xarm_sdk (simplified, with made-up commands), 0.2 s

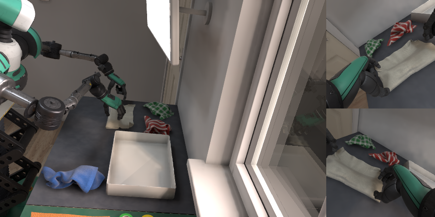R 539 69 63, 1 21 -98, 100 3 2, 38, tips 15 21 124, 21 73 125, 4 74 125, -13 74 122, -28 76 109. L 537 280 56, -2 -20 -98, -100 8 1, 46, tips 15 -5 124, 15 -89 125, 7 -43 74, -10 -40 66, -22 -39 59. Base. Camera 620 -1323 808, 10 89 -44, 99 -5 13
right.set_servo_cartesian([539.1, 69.2, 63.4, 179.0, -11.9, 92.1])
right.set_gripper_position(336)
right.move_thumb(15.1, 20.6, 124.2)
right.move_index(21.2, 73.4, 125.4)
right.move_middle(4.0, 73.6, 125.4)
right.move_ring(-12.6, 73.9, 121.7)
right.move_little(-28.0, 75.8, 109.5)
left.set_servo_cartesian([537.2, 280.4, 55.6, 179.7, -11.4, -94.3])
left.set_gripper_position(410)
left.move_thumb(15.2, -4.7, 124.5)
left.move_index(14.7, -88.7, 125.4)
left.move_middle(6.6, -43.4, 74.0)
left.move_ring(-9.8, -40.1, 66.0)
left.move_little(-21.7, -39.0, 59.4)
base.move(0.0, 0.0, 0.0)

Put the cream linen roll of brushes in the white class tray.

right.set_servo_cartesian([539.3, 65.4, 61.9, 179.2, -12.4, 92.1])
right.set_gripper_position(352)
right.move_thumb(14.6, 19.1, 124.3)
right.move_index(21.1, 73.7, 125.4)
right.move_middle(4.0, 73.5, 125.4)
right.move_ring(-12.6, 74.7, 121.7)
right.move_little(-27.9, 76.7, 109.5)
left.set_servo_cartesian([532.6, 279.0, 54.3, 179.3, -12.1, -90.6])
left.set_gripper_position(431)
left.move_thumb(15.2, -2.9, 124.4)
left.move_index(14.7, -90.1, 125.4)
left.move_middle(6.6, -43.4, 73.6)
left.move_ring(-9.9, -40.1, 66.2)
left.move_little(-21.5, -39.0, 59.5)
base.move(0.0, 0.1, 0.0)
